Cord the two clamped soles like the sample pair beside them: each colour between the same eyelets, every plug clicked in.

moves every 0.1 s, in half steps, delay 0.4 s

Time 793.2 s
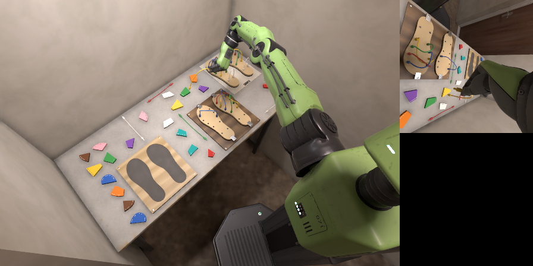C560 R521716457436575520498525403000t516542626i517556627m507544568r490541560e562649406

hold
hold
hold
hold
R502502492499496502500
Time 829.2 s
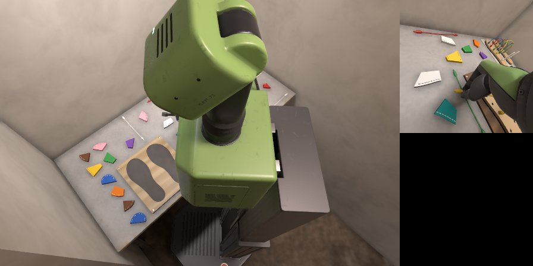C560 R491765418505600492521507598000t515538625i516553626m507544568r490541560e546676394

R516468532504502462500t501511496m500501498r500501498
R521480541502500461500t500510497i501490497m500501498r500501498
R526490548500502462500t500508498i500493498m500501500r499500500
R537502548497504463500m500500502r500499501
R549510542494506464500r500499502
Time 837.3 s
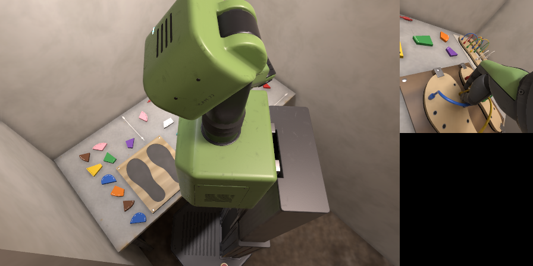C560 R525766434515599502528494596007t515531624i515563625m507544574r490540567e557662401

hold
R495476506504498502500t500498500i500502499
R489450515508496502500r500501500
R485424524514492504500i500502500r500500499
R477414527515490507500
R455432517510486507500
R431460501503482503500
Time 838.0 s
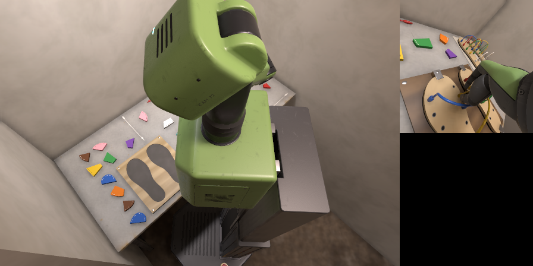C560 R524761436514599505527492596009t515530624i515563625m507544574r490540567e557658405

R411490492497480501500
R398510488494478499500
R394518486492476498500
R398518488492476498500
R410514489492480498500
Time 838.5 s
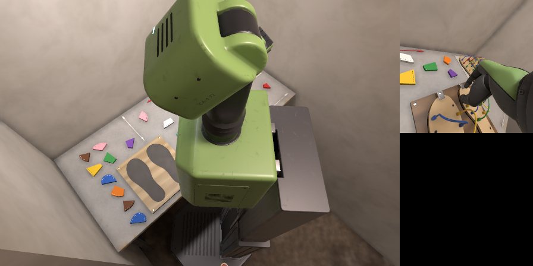C560 R510747439508599512514487598010t515529624i515565626m507544574r490540566e551647415

R430510490494486499500
R453506492496490500500
R471504496
R487502499
hold
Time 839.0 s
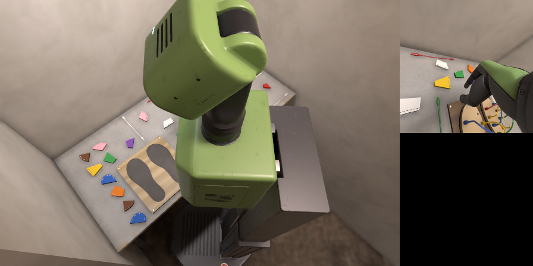C560 R485751435509599507495494600010t515529624i515565626m507544574r490540566e544663409

hold
B500500501
B500500506
B500500516
B500500528
R496500498500498500500 B500500540
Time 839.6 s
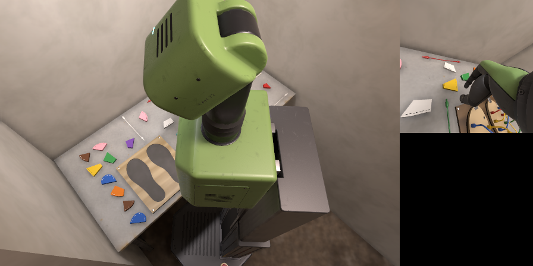C560 R481752435508599506493495600010t515529624i515565626m507544574r490540566e542665408

B500500550
R496498498 B500500559
B500500566
B500500572
B500500576
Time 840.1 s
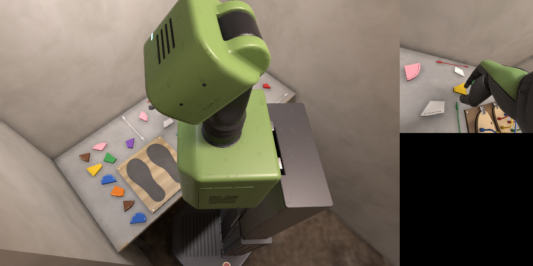C560 R467752429507600506481495598010t515529624i515565626m507544574r490540566e531665409

B500500579
B500500580
B500500579
B500500576
B500500572
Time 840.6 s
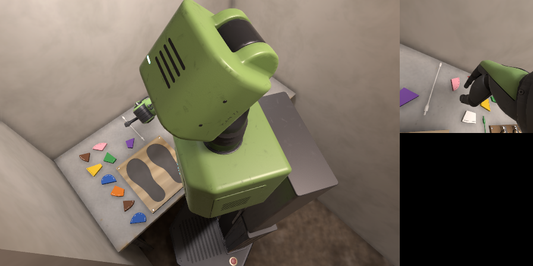C560 R435752408505600508456495589010t515529624i515565626m507544574r490540566e503665406

R500500500 B500500566
B500500559
B500500550
R502500501 B500500540
B500500528
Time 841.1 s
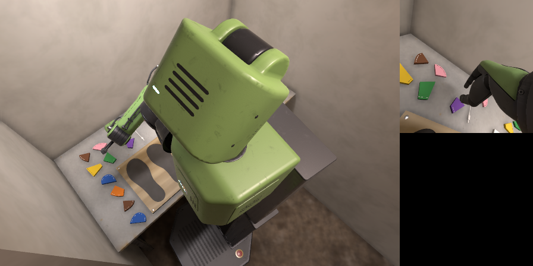C560 R410752379503599510433495574010t515529624i515565626m507544574r490540566e476665396

B500500516
R503500503 B498500506
B490500501
B477500499
B462500499
